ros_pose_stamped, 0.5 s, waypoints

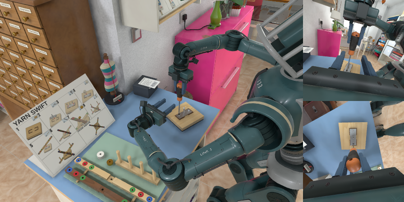R 462 69 208, 0 2 -100, -100 7 0, 33. L 467 160 181, -9 -100 2, -100 9 0, 50. Base. Camera -50 834 909, 52 -57 -64, -77 -64 -6
right_pose: {position: {x: 0.4623, y: 0.0689, z: 0.2085}, orientation: {x: -0.682, y: 0.731, z: 0.007, w: 0.007}}
right_gripper: {position: 0.0329}
left_pose: {position: {x: 0.4666, y: 0.1597, z: 0.1805}, orientation: {x: 0.472, y: -0.516, z: 0.482, w: 0.528}}
left_gripper: {position: 0.0500}
base: {forward: 0.0000, left: 0.0000, turn_left: 0.000}

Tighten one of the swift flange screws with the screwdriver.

right_pose: {position: {x: 0.4624, y: 0.0677, z: 0.2126}, orientation: {x: -0.909, y: 0.416, z: 0.006, w: 0.002}}
right_gripper: {position: 0.0002}
left_pose: {position: {x: 0.4667, y: 0.1599, z: 0.1808}, orientation: {x: 0.472, y: -0.516, z: 0.482, w: 0.528}}
base: {forward: -0.0001, left: 0.0000, turn_left: 0.000}
